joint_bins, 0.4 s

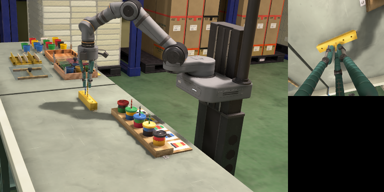R joints -2 44 44 79 -18 67 -81, 542 -288 105, 0 0 -100, -34 94 0, 17. Torso joints 786. Base. Camera 1111 1427 706, -44 -83 -34, -89 44 6

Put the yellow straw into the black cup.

128 128 128 128 128 128 128 14 128 128 128 128
